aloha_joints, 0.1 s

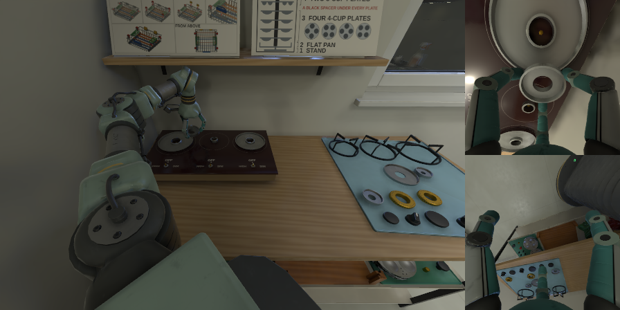R joints 123 65 -89 121 -114 139 97, 343 -316 305, 0 0 -100, 0 100 0, 142, tips 0 -82 147, 71 41 147, -71 41 147. L joints 88 84 -81 66 -139 115 40, 362 726 129, -1 13 -99, -12 98 13, 69, tips 0 43 146, 37 -21 146, -37 -21 147. Torso joints 375. Base. Head 50 40. Camera 74 73 559, 49 59 -65, 77 -64 0
[1.529, 1.459, -1.419, 1.154, -2.420, 2.007, 0.706, 0.49, 0.000, 0.043, 0.146, 0.037, -0.021, 0.146, -0.037, -0.021, 0.147, 2.146, 1.131, -1.560, 2.104, -1.996, 2.423, 1.701, 1.00, 0.000, -0.082, 0.147, 0.071, 0.041, 0.147, -0.071, 0.041, 0.147, 0.375, 0.000, 0.000, 0.000, 0.881, 0.700]

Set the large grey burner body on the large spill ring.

[1.532, 1.450, -1.420, 1.157, -2.431, 2.017, 0.711, 0.39, 0.000, 0.025, 0.143, 0.015, -0.008, 0.140, -0.015, -0.007, 0.140, 2.142, 1.135, -1.569, 2.091, -2.003, 2.418, 1.685, 1.00, 0.000, -0.082, 0.147, 0.071, 0.041, 0.147, -0.071, 0.041, 0.147, 0.375, -0.011, 0.009, 0.017, 0.881, 0.700]
